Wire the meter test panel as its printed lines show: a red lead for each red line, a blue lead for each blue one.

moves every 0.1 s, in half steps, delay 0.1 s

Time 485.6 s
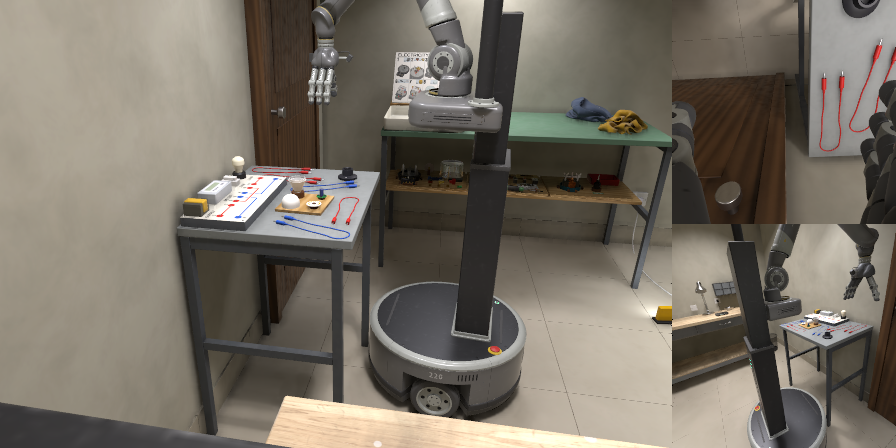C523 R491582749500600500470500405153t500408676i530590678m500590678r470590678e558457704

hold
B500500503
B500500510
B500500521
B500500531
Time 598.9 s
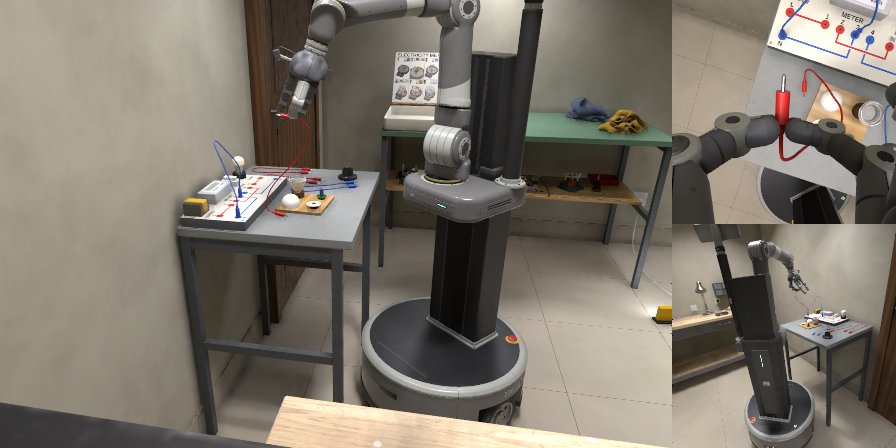C523 R470573600464593495494503600004t500484659i530595676m500511661r470606672e586506643

R519524493506508489500
R511514495502504493500
hold
R501500501501500499500
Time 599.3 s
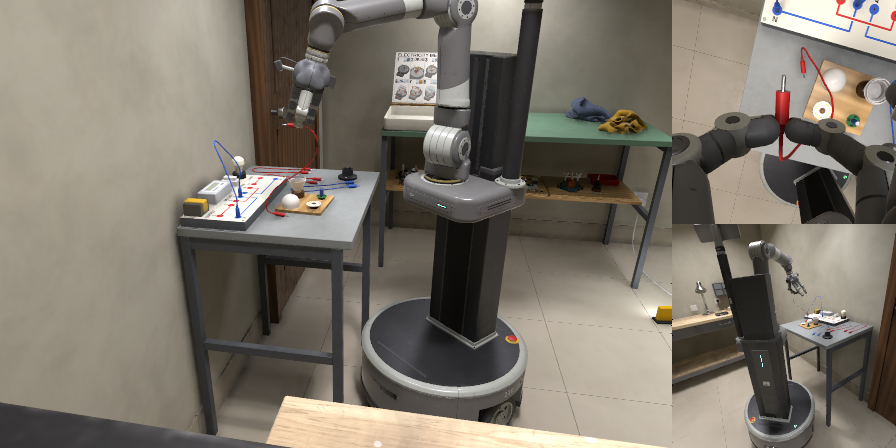C523 R473578599470596500499500600004t500484659i530595676m500511661r470606672e584506641

R500500500501500499500
hold
hold
hold
hold
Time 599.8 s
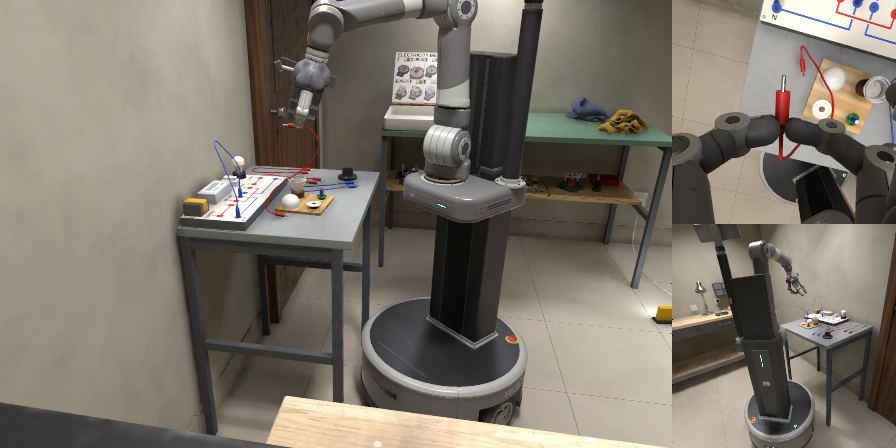C523 R474578599471596500499500600004t500484659i530595676m500511661r470606672e583506640

R502500493
R505500485500502500500
R508502468500506500500
R511502454500508500500
R517502440500510500500
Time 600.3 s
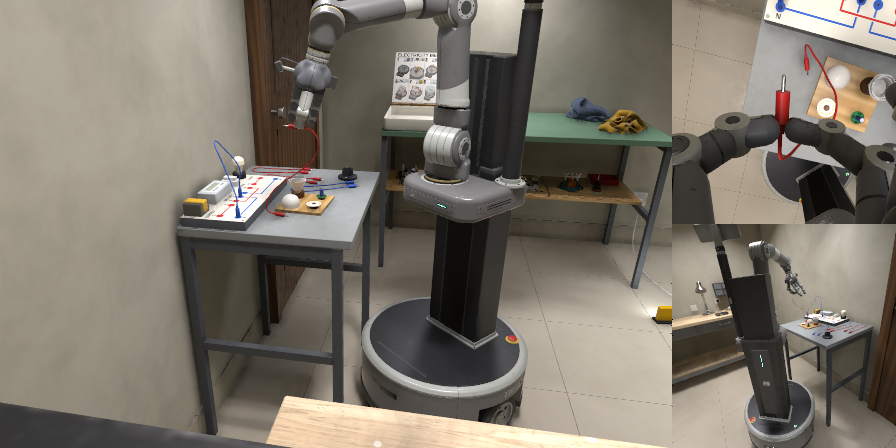C523 R475578595471596501501500600004t500484659i530595676m500511661r470606672e583506639

R523502431500512500500
R532504429500512500500
R536506433499510501500
R547508442499506501500
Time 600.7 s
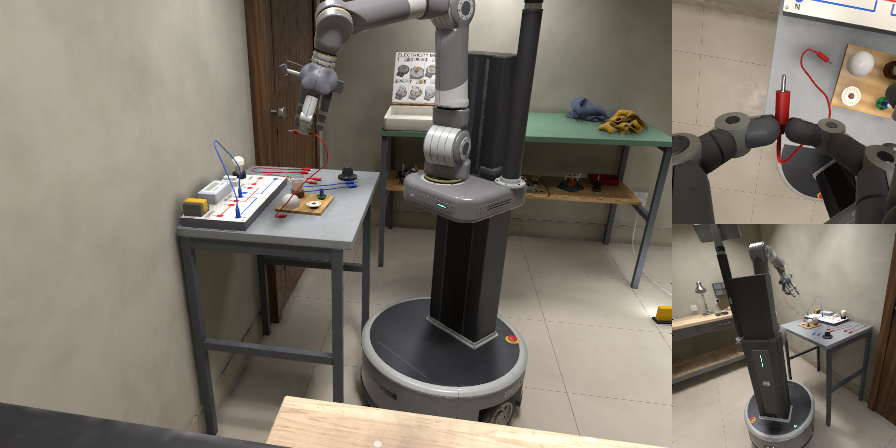C523 R479579581471596504510499599004t500484659i530595676m500511661r470606672e580506635

R556510449
R562510455
R562510461
R555510470
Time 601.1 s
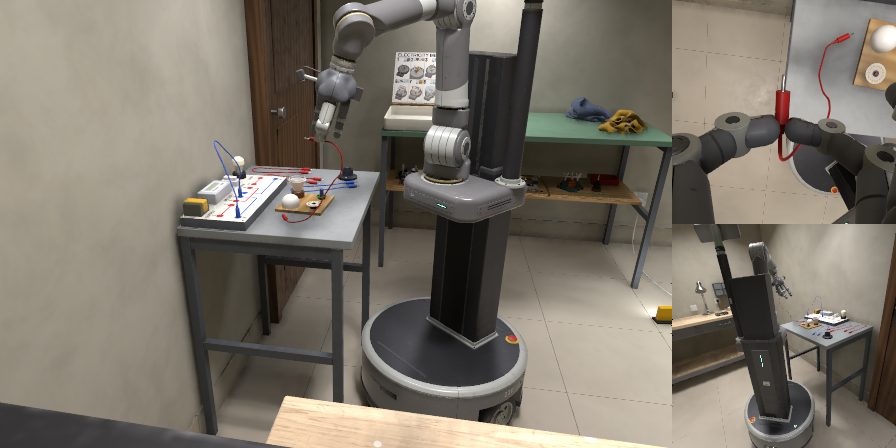C523 R491581568470595504513500599004t500484659i530595676m500511661r470606672e582505635

R546508479
R533506485
R520504492
R509502497500500497500
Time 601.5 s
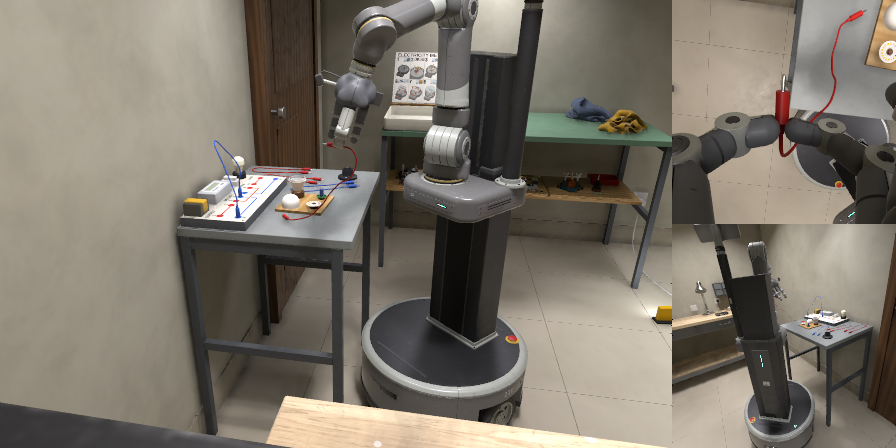C523 R502582563470595504513500599004t500484659i530595676m500511661r470606672e584505637

hold
hold
hold
hold
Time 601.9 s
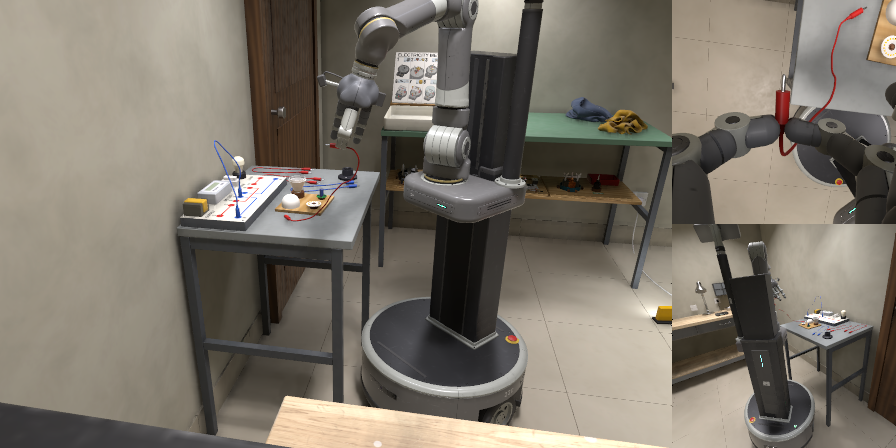C523 R503583563471596504513500599004t500484659i530595676m500511661r470606672e584505637

hold
hold
R500500500
hold
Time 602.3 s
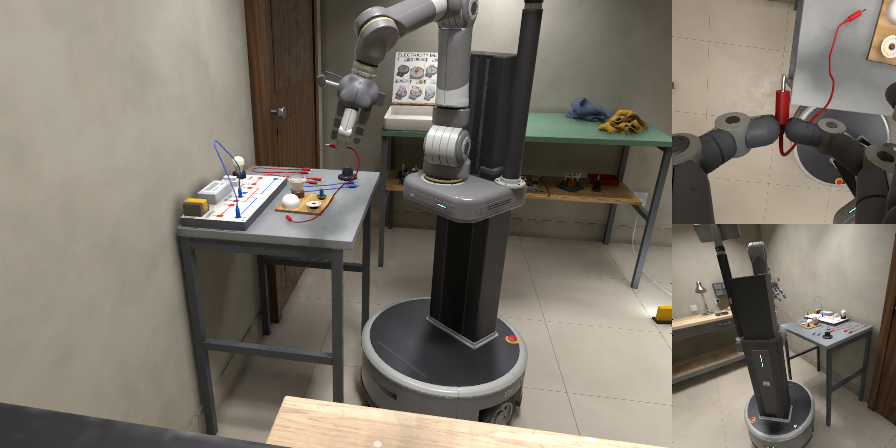C523 R503583563471596504513500599004t500484659i530595676m500511661r470606672e584505637

hold
hold
hold
hold
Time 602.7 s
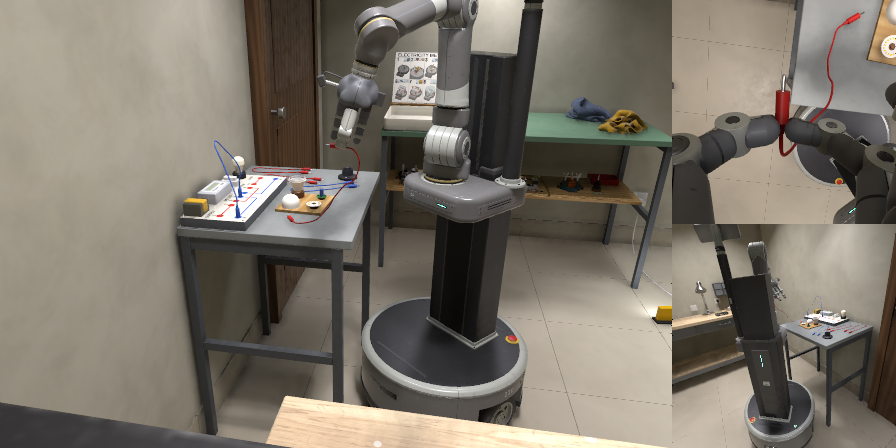C523 R503583563471596504513500599004t500484659i530595676m500511661r470606672e584505637

hold
hold
R498506507500502500500
R497512520500502497500
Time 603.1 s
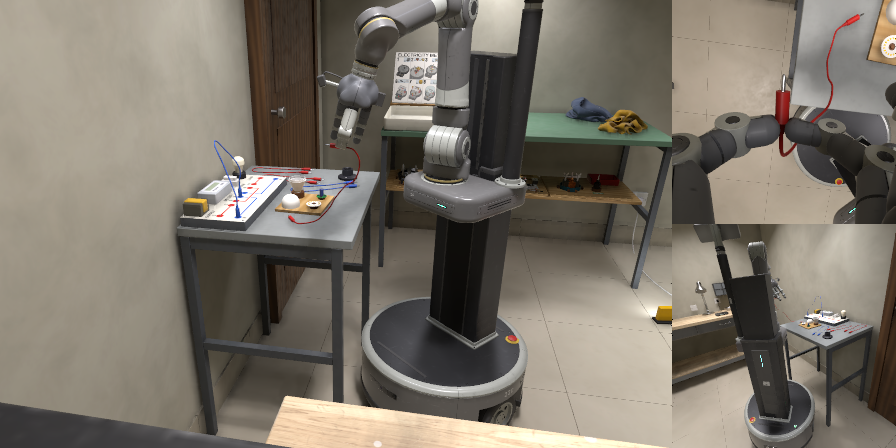C523 R503583563471596504513500599004t500484659i530595676m500511661r470606672e584505637

R493522537502504496500
R490532551500504494500m500483489
R486544563500506492500
R478550573502508490500
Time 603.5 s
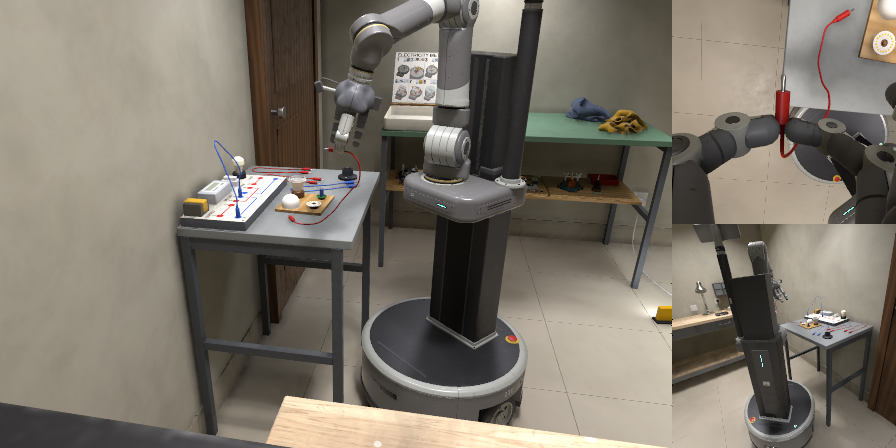C523 R501588570474597505515499599004t500484659i530595676m500511661r470606672e585505639

R471556571503508489500
R464558564502508487500
R453560553500508483500
R442562544501506477500
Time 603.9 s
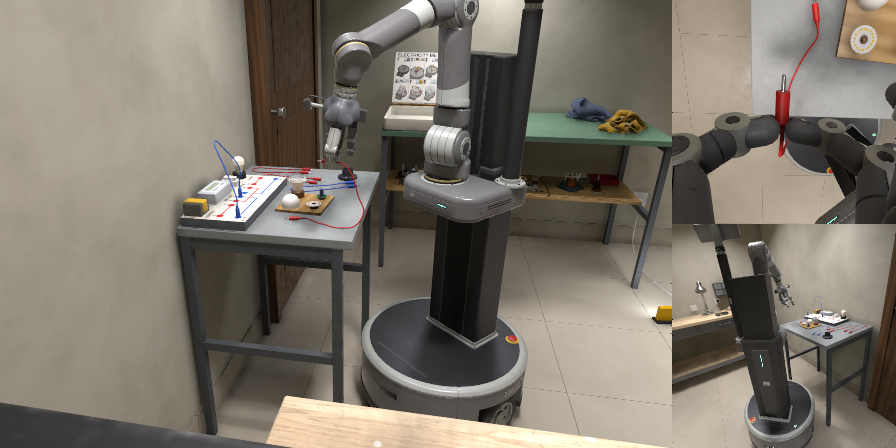C523 R496600586483598507521497598004t500484659i530595676m500511661r470606672e583505638

R430562531499506476500
R422560522498506474500e403524410
R418552512498506474500e395536410
R418546501498506477500e389548424
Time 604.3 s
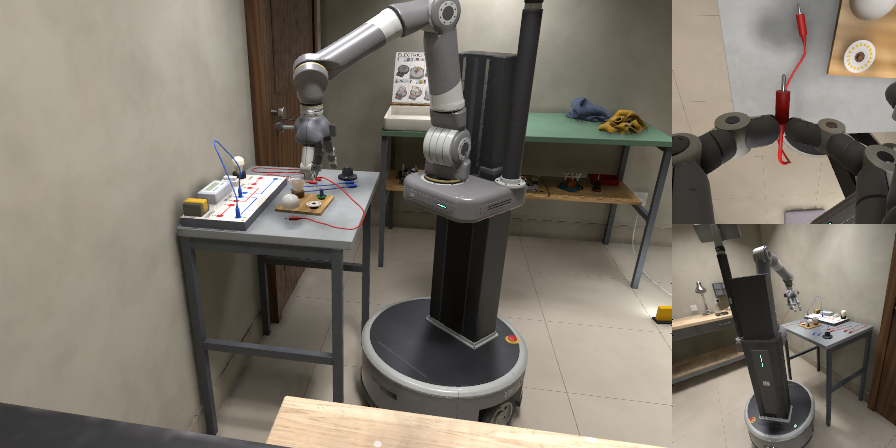C523 R481614594503600507525493597004t500484659i530595676m500511661r470606672e565509621

R417542496498506477500
R418538489495504477500
R421542484494504476500e379576483
R427548481494504476500e374584509
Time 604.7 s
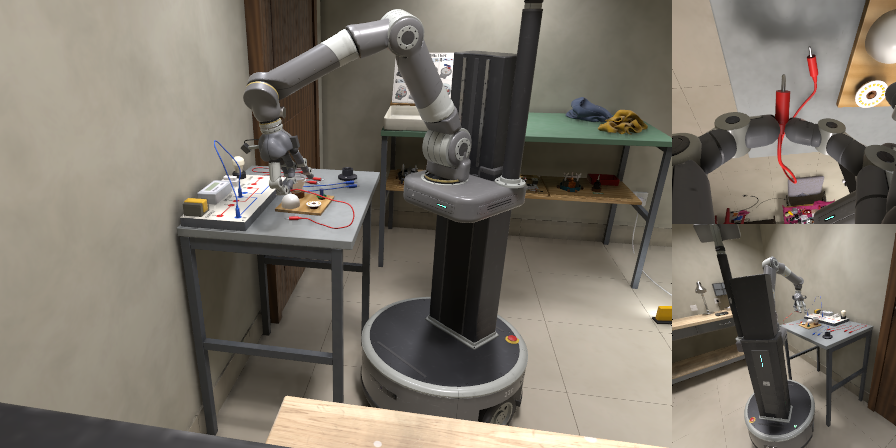C523 R463624593522597504527490596004t500484659i530595676m500511661r470606672e539522607

R435554484493504479500e393582518
R456554486e428564508
R475546488497502497500
R486530491
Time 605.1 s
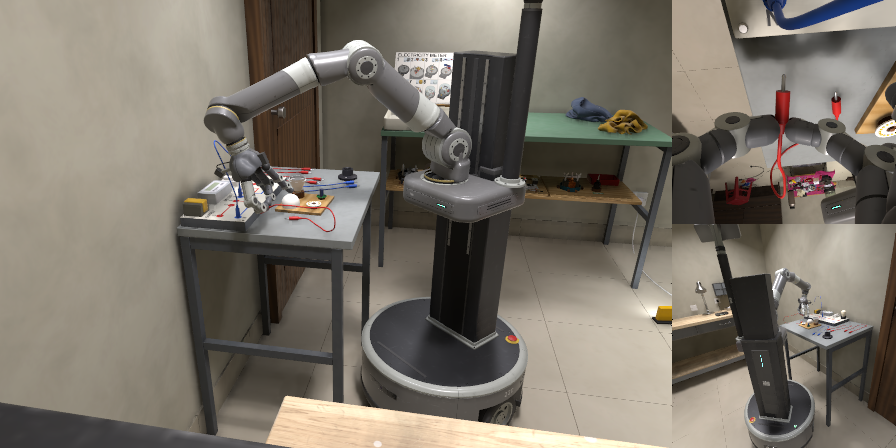C523 R449635589537593500528489595004t500484659i530595676m500511661r470606672e515540609

R493518496
R499506499
hold
hold
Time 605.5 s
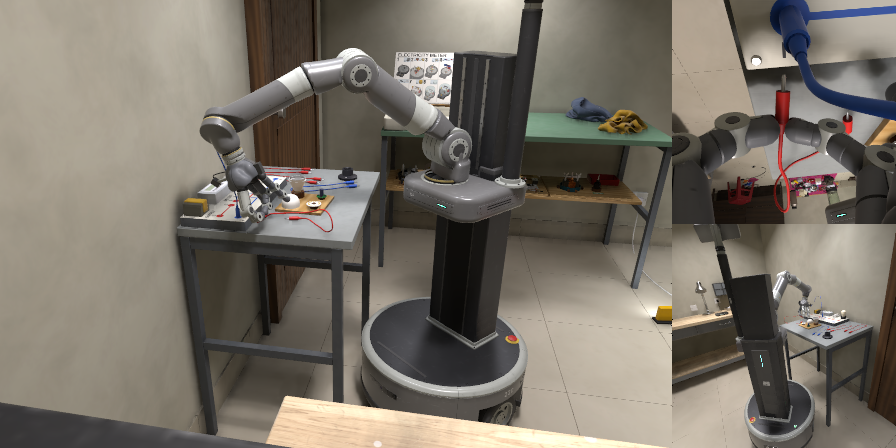C523 R447640588538593499528490595004t500484659i530595676m500511661r470606672e513543608

hold
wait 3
R501500499
hold
hold
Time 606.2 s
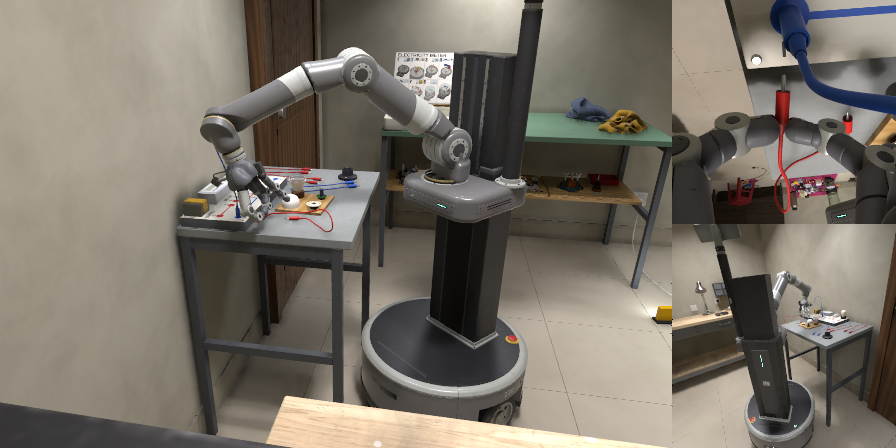C523 R447640588537593499529490595004t500484659i530595676m500511661r470606672e513543608

hold
R494498503
R487498507
R483500505
R482500504
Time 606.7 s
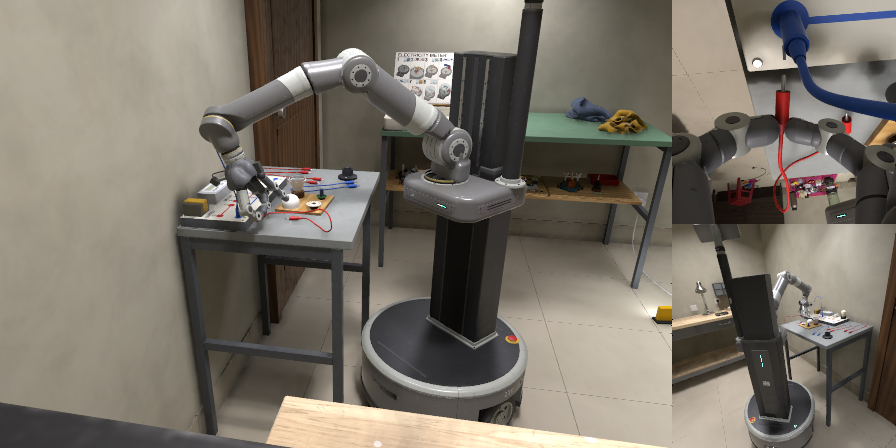C523 R446640588537593499528490595004t500484659i530595676m500511661r470606672e512544608

R483490502
R483482502
R479480504
R474482505
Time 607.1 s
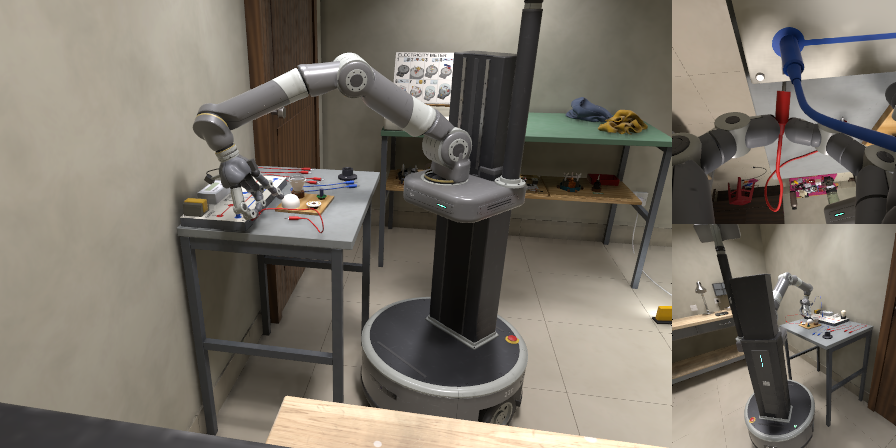C523 R442638589537593499528490595004t500484659i530595676m500511661r470606672e510547609

R472488508m500484490
R472492508
R477498508t500512492
R483500505
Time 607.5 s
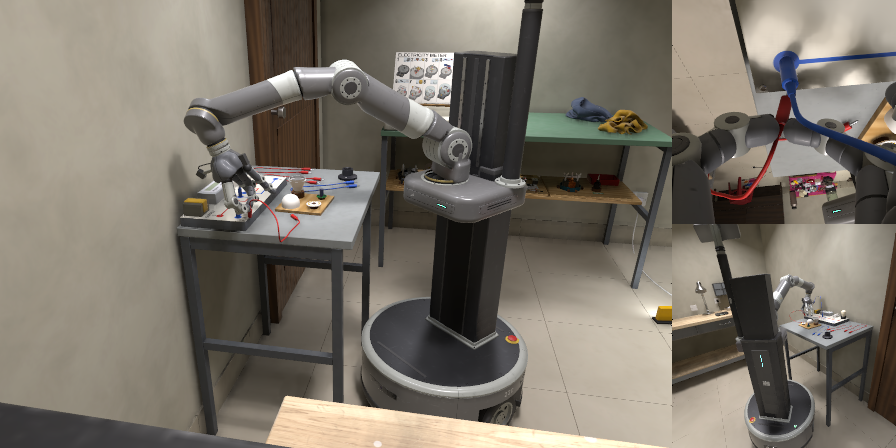C523 R436635591537593499528490595003t500484660i530595676m500510660r470606672e506552610

R491500503
R497500500m500489494
hold
hold
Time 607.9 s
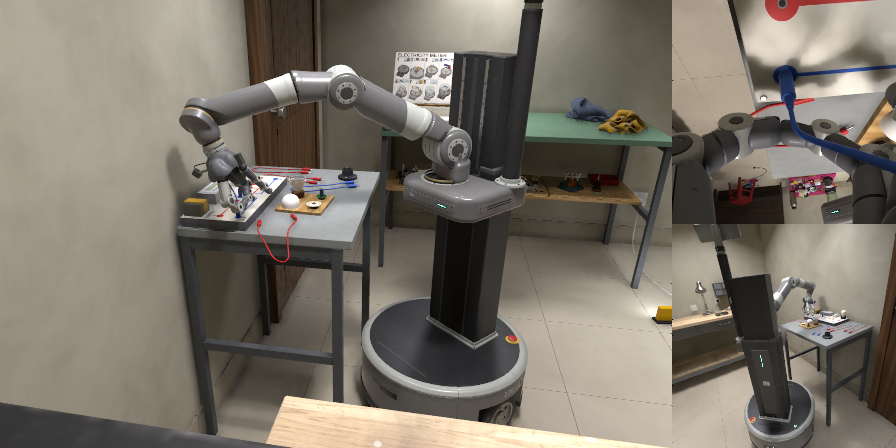C523 R434635591537593499528490595000t500487657i530595676m500505657r470606672e504555610

hold
hold
hold
hold
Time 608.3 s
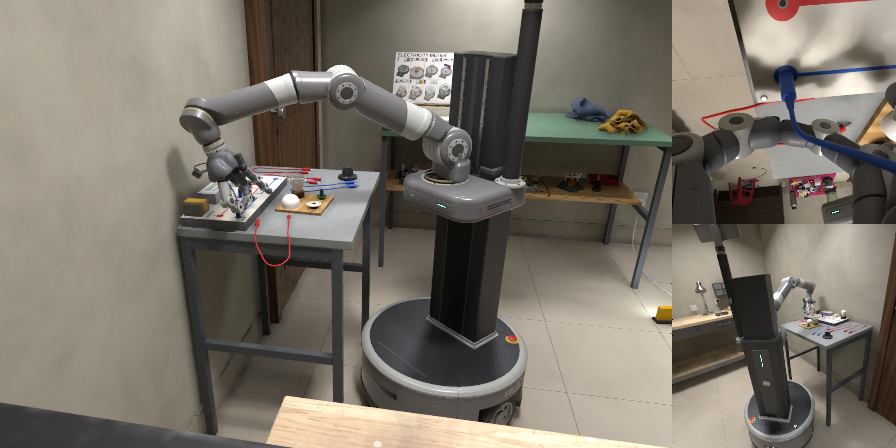C523 R434635591537593499528490595000t500487657i530595676m500505657r470606672e504555610

hold
hold
hold
R500490500t500508495i500502500m500490495r500504497
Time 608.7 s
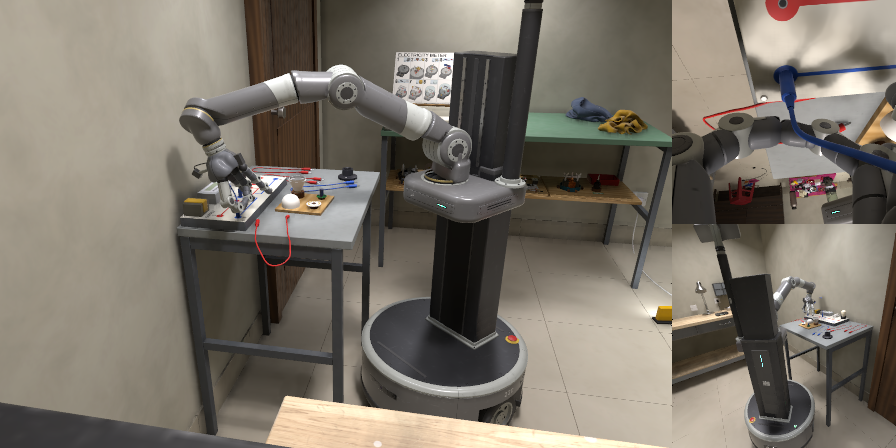C523 R434635591537593499528490595000t500487657i530595676m500505657r470606672e504555610

R500478500t500502498i500511495m500498499r500505496
R500458500t500495500i500520489m500509502r500514490
R503442500503500500500t500491501i500522486m500514503
R507434502504506502500i500518486r500511492
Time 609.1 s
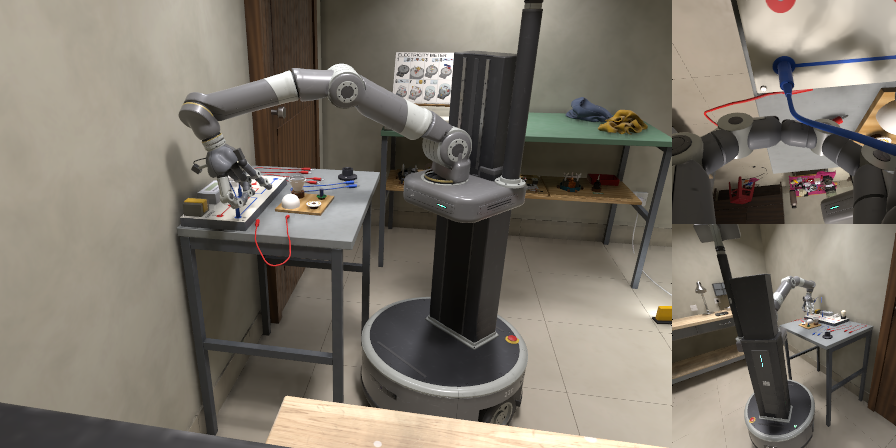C523 R434630591537593499529490595000t500486657i530605671m500507657r470608671e504554610

R514440503508516503500i500511491r500505496
R527458511517530506500r500505496
R539476512524542511500t500499500r500505496
R548490515529552513500i500501499r500505496
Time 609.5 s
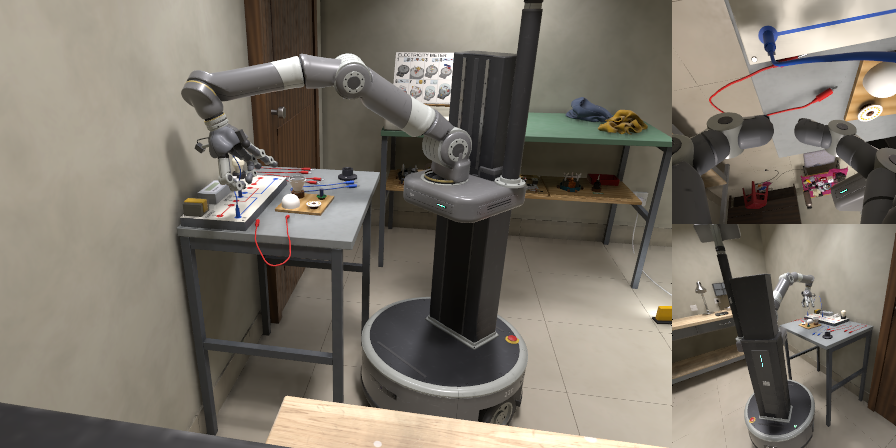C523 R437618592534594501541484590017t500479658i530624658m500519660r470618663e510545609

R552502517531560515500r500504496
R553518518529562519500r500503497
R553530518528562521500r500503497
R553548518526564522500r500505496e563462482
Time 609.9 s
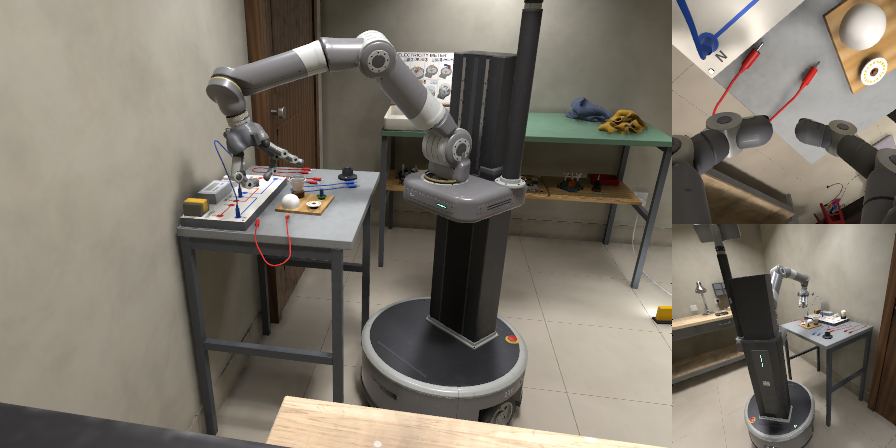C523 R450619597524597510581475552018t500478658i530625657m500519660r470621660e530529603

R553566518526564522500e556472480
R546568517522554520500r500503497
R535562511515542516500
R521548508510526510500e518504469
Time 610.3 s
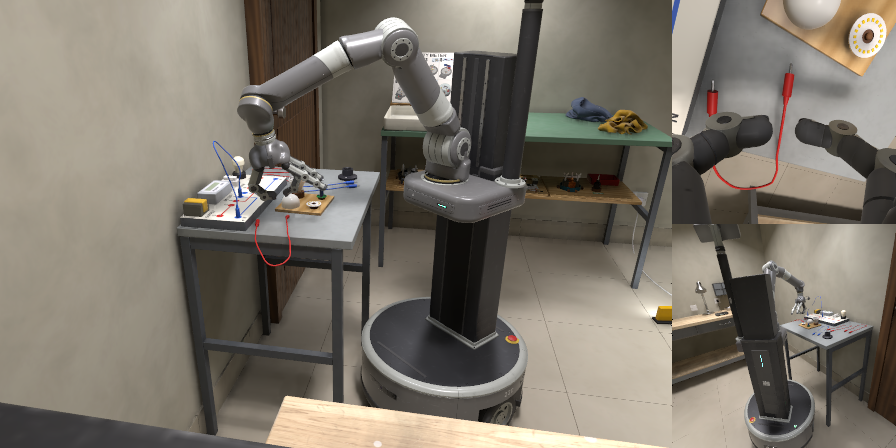C523 R460633601515597519598484507018t500478658i530625657m500519660r470625657e540525598

R510530504506512506500e511510471
R504514499e506506483
R501504501500502500500
hold
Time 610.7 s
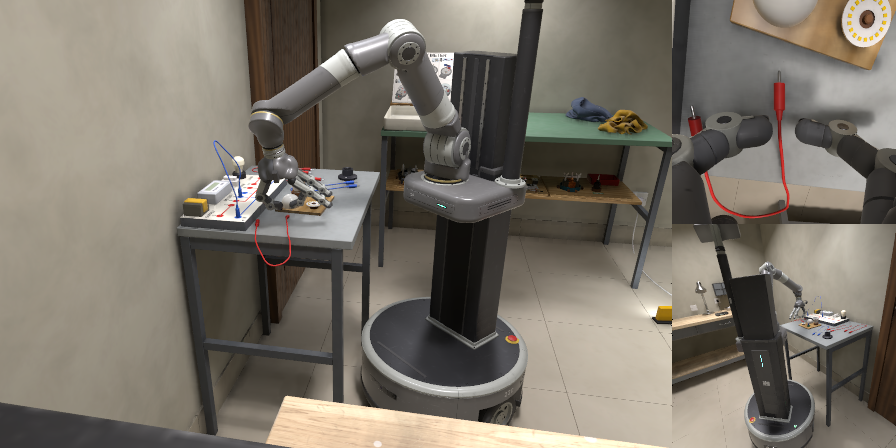C523 R463639601513597520599488498018t500478658i530625657m500519660r470625656e541526594

R500500500
hold
R500506500501498501500
R501512501501498504500e506502489
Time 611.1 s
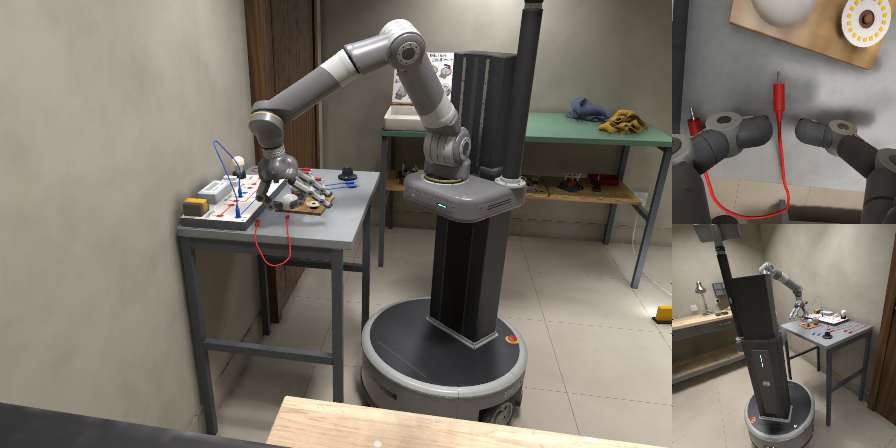C523 R463639602513597520599488497018t500478658i530625657m500519660r470625656e541526594

R501516501500498506500e509504486
R501518504498496504500e509504486
R501520504500496503500e505508485
R500522500e499512482
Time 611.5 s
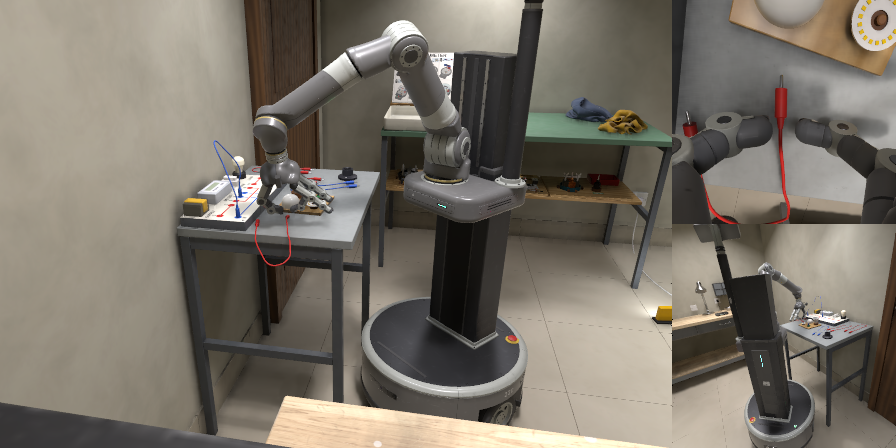C523 R463644602509597521600491500018t500478658i530625657m500519660r470625656e543528590

R500522500e496512482
R500516500e499510484
R500508500e502508490
Re502504496
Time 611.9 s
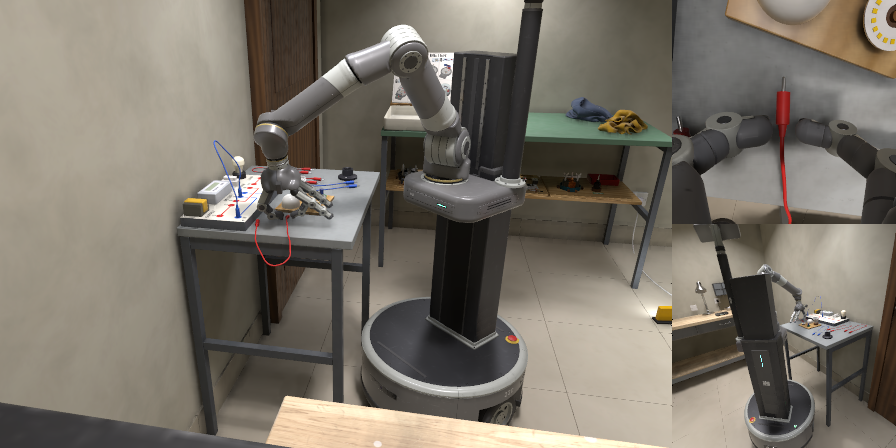C523 R463647602509597521600491500018t500478658i530625657m500519660r470625656e542530587

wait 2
Rt500501500m500499500
Rt500505500m500495500
hold
Rt500505500m500495500
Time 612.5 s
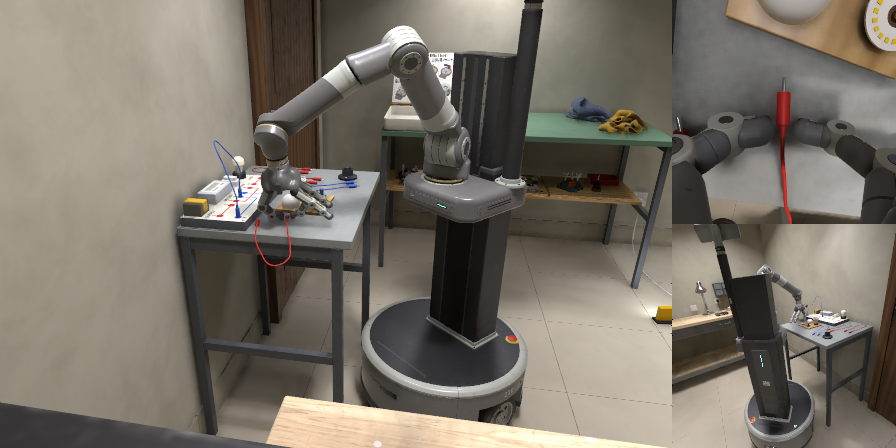C523 R463647602509597521600491500013t500481658i530625657m500517660r470625656e542530587

Rt500504500m500495500
Rt500503500m500495500
Rt500499499m500499499r500499501
Rt500501498i500497502m500497497r500497503
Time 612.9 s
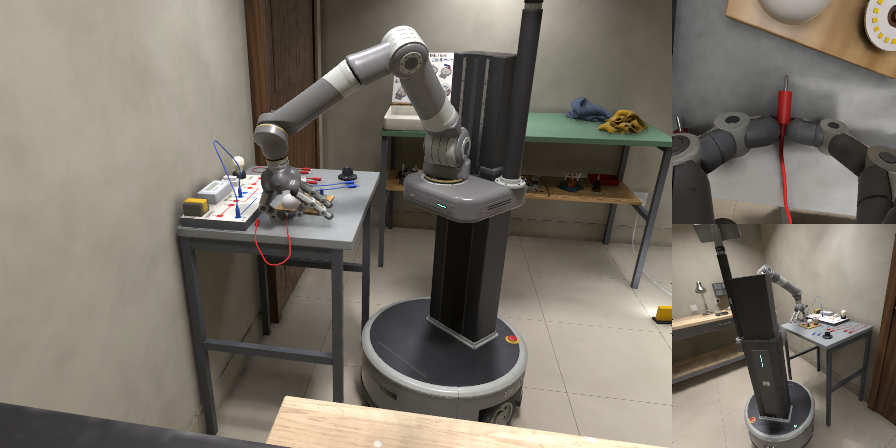C523 R463647602509597521600491500005t500484659i530625657m500512661r470625656e542530587

Rt500502497i500493506m500495496r500493506
Rt500503498i500492506m500495497r500493506
Rt500504498i500492506m500493497r500492506
Ri500492506r500492506
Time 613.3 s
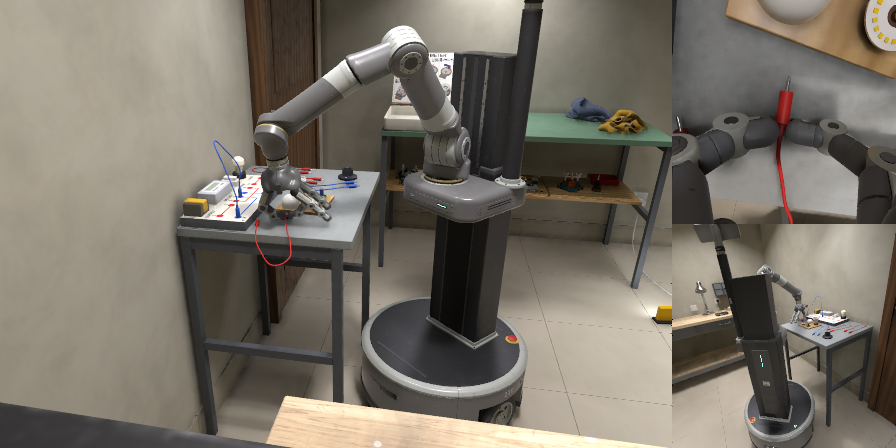C523 R463647602509597521600491500005t500484657i530617662m500512659r470619662e542530587

Rt500505498i500492505r500492506
Ri500492505r500492505
Ri500492505r500492505
Ri500493504m500492496r500492505
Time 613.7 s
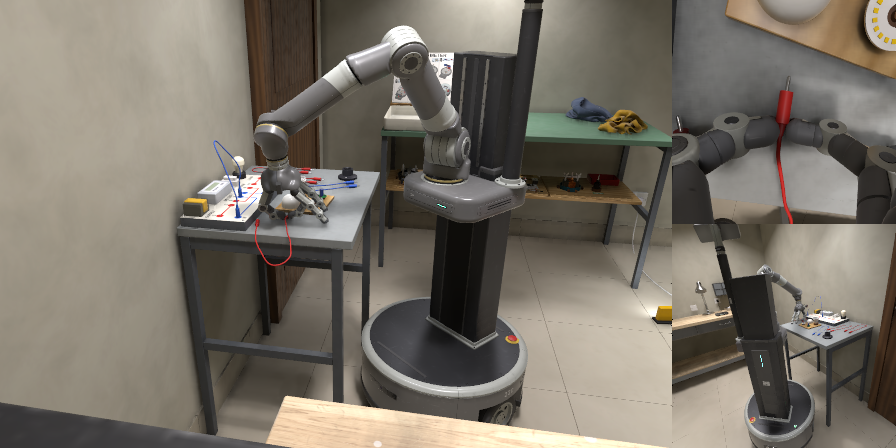C523 R463647602509597521600491500005t500484658i530608669m500512660r470608669e542530587

Rt500507496i500493504m500489494r500492505e503504489
Ri500493504m500488494r500494503e508514473
Rt500508496i500494503e511520465
Ri500494503m500488493r500498501e512524461
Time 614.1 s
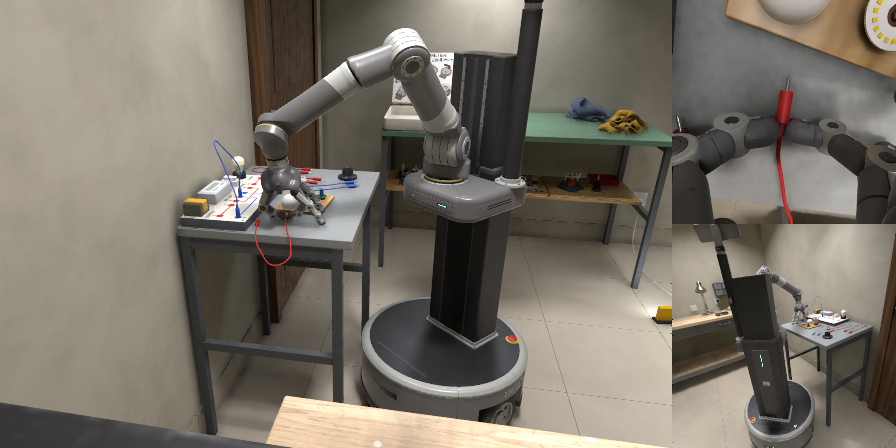C523 R463647602509597521600491500005t500484658i530599674m500511660r470600674e543531584

Rr500496501e511526459
Re511528459
Re509532461
Rr500497501e511534462
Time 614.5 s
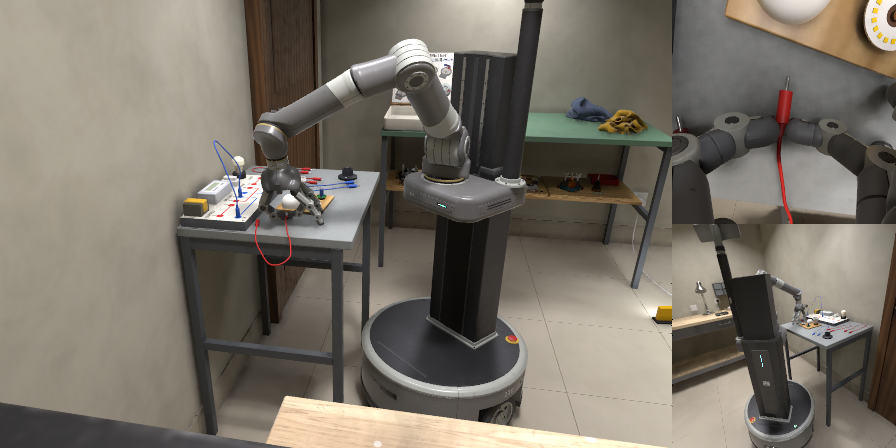C523 R463647602509597521600491500004t500484658i530595676m500511660r470597675e545537575

Re509536461
Rm500487493e509538461
Re508542462
Rt500509495m500487492e507544463
